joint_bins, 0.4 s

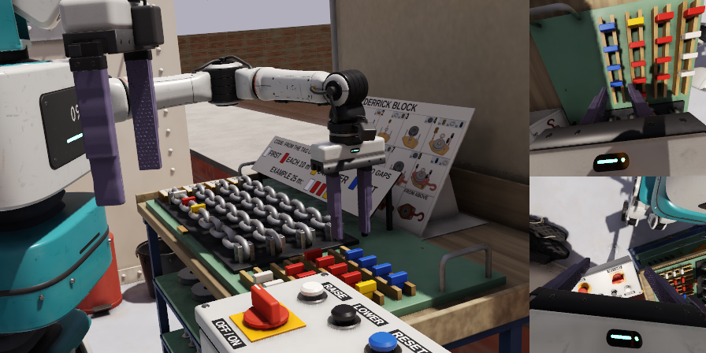R joints 143 57 -100 121 -47 105 -113, 290 -236 329, 0 0 -100, 0 100 0, 128. L joints 92 41 -93 83 -88 89 -20, 533 242 92, -1 0 -100, -89 -47 0, 48. Torso joints 378. Base. Camera 470 -797 454, -8 97 -24, 99 7 -8

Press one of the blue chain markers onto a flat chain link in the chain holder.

128 128 128 128 128 128 128 255 125 124 127 124 126 125 128 95 128 128 128 128
